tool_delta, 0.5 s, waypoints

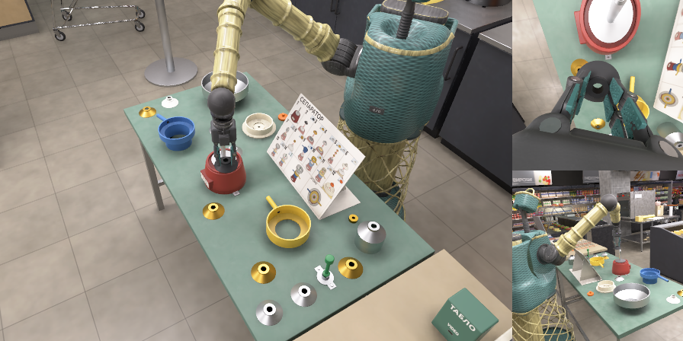R -103 955 1013, 0 100 -2, 99 0 10, 35. Base. Camera 1192, 0 71 70, 100 0 0

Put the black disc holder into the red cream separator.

R616493440499501500492 B500500500
